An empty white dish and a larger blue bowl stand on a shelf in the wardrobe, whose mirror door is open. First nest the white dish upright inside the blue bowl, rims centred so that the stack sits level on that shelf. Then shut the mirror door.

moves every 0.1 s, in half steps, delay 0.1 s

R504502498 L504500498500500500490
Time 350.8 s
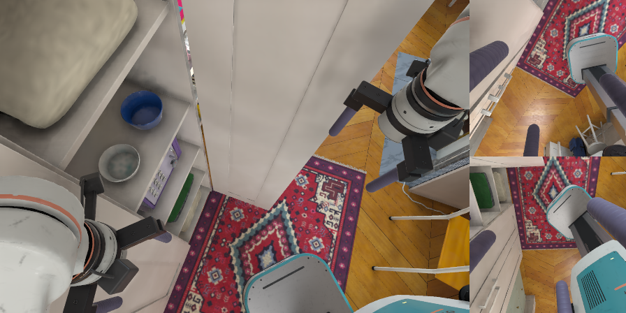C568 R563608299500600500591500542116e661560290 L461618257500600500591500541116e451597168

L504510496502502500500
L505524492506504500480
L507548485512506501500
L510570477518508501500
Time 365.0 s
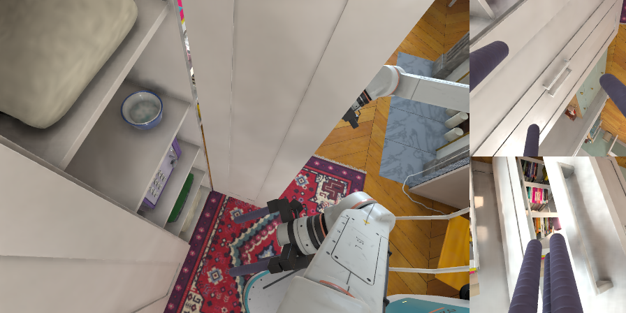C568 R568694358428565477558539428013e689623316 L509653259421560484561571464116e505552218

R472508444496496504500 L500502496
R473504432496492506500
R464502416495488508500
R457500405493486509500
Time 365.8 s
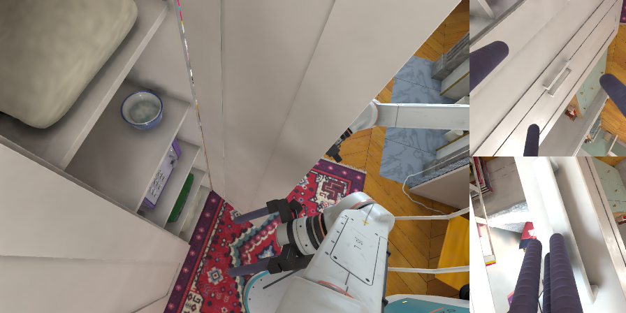C568 R550695324426554460564539434013e685627319 L509653259421560484561571465116e505552218

R438502410491490509500
R432500413491492509500
R426500417491492511500e447544520 Le496500498
R422502421491494511500e443558516
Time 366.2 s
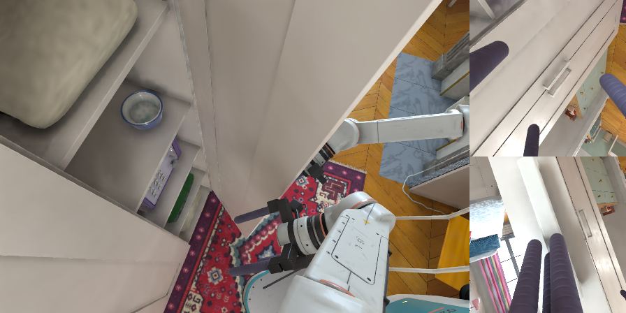C568 R535695304426546451567538436013e676632323 L509653259421560484561571464116e505552218

R417502430493496511500e435556515
R413500436493496511500e427556511
R408500444491498511500e422560507
R401500455491500511500e416560502
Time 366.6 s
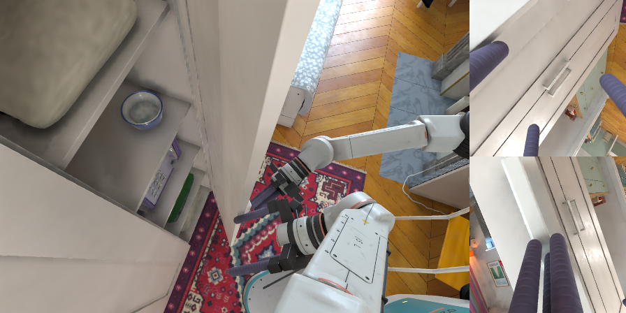C568 R517695290425537445566539436013e661645326 L509653259421560484561571464116e505552219

R397502463493502511500e412554496
R396500471493504513500
R398500479493504513500e417558482
R401500487495506510500e418558476
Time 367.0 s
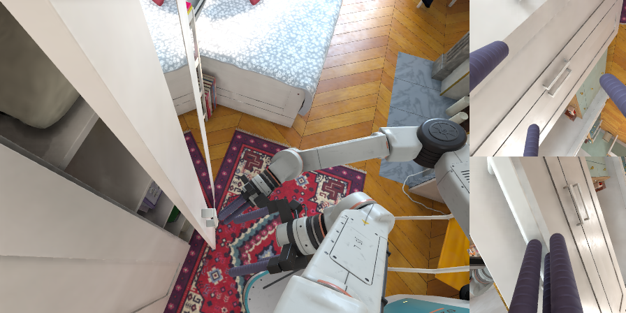C568 R494695282422527443563540433013e642657326 L509653259421560484561571465116e505552218

R410500496497506510500e426544475
R422502499497506508500
R436502504496508506500
R448502506498506506500
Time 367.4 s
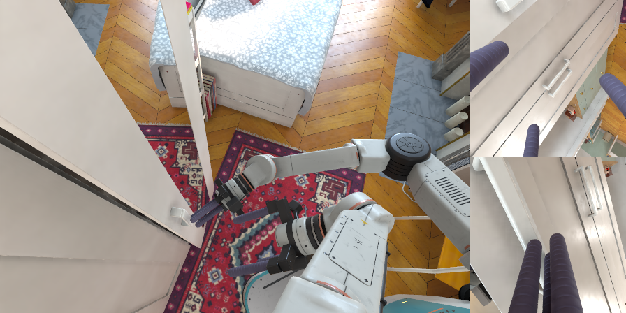C568 R475694281419519444558541430013e625668320 L509653259421560484561571465116e505552218

R461500509498506506500
R468502506498506504500
R474502506500504504500
R478502504500502504500
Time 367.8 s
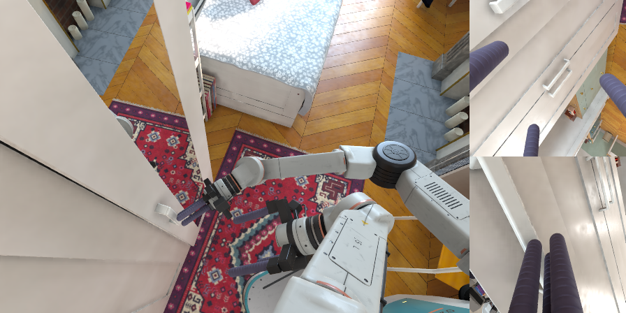C568 R466694282417516447554542428013e617672316 L509653259421560484561571465116e505552218

R484502503
R490500501
R496500500500502500500
hold
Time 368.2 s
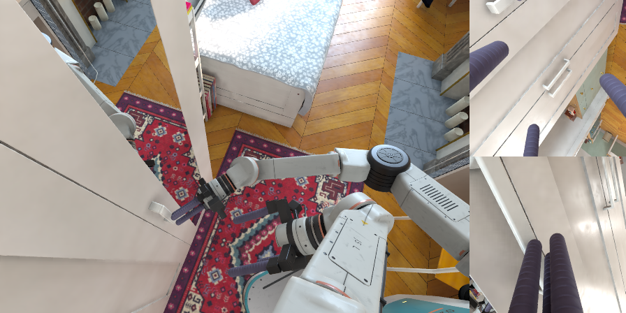C568 R462694283416514447553543427013e613674314 L509653259421560484561571465116e505552218

hold
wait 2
R504502500
hold
hold
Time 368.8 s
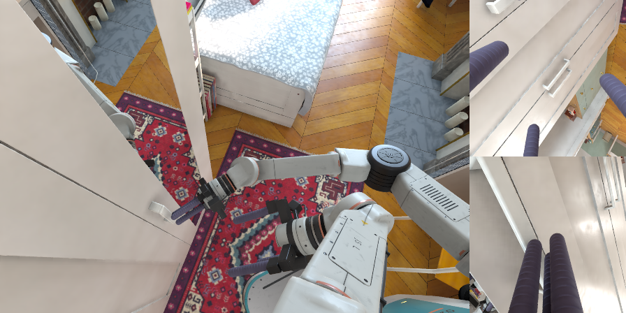C568 R463695283416515448553543427013e614674314 L509653259421560484561571465116e505552218

R502500500
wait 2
R520498503
R540496505500500500540
R563494510500500502540e560492522
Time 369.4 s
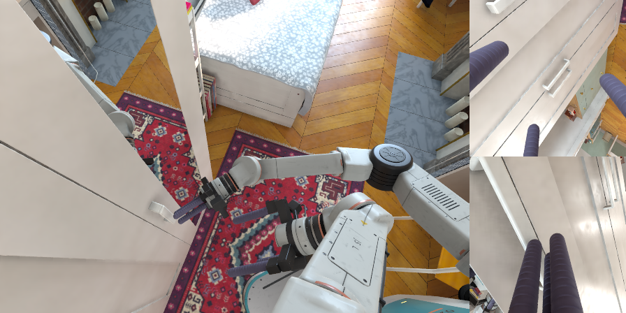C568 R465694284416515448553543427013e616674315 L508653259421560484561571465116e505552218

R579494512500500502540
R569494511500500500540
R548496505500498500540
R524498500500498500540
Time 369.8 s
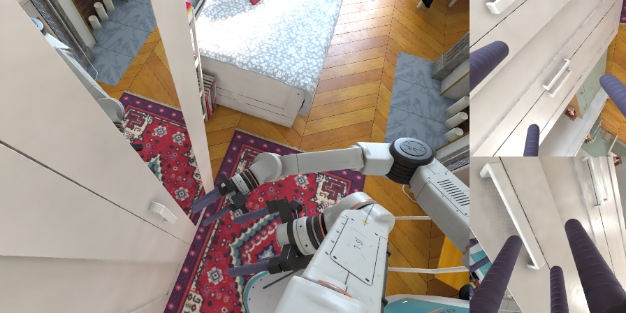C568 R480693287415514449552543426064e630673319 L509653259421560484561571465116e505552218

R506502500500498500540
R500502498500500500517
R500502498500500500500
hold
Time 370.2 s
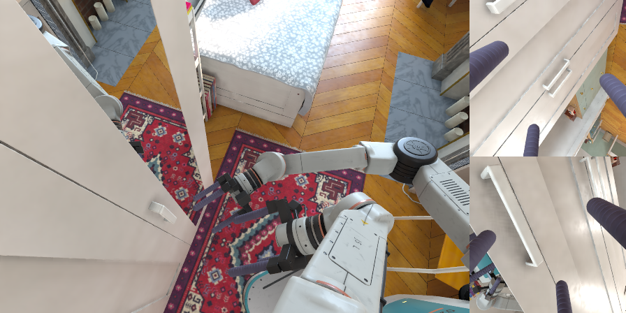C568 R481693287416514448552543427116e633673320 L509653259421560484561571465116e505552218

hold
hold
hold
hold
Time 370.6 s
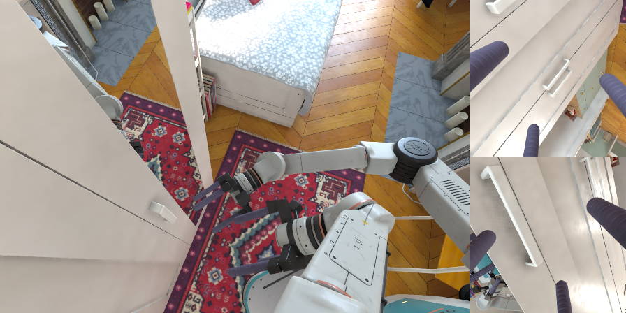C568 R482693287416514448553543427116e633673320 L509653259421560484561571465116e505552218

hold
hold
hold
hold
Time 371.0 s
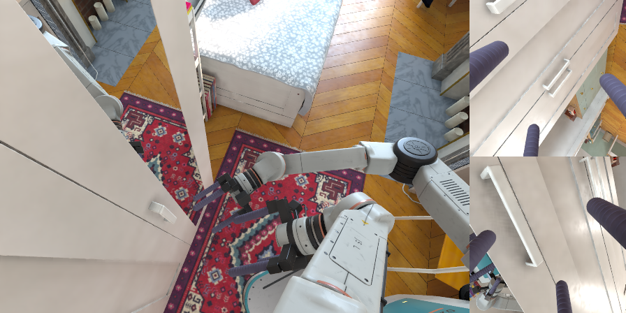C568 R482693287416514448553543427116e633673320 L509653259421560484561571465116e505552218

done
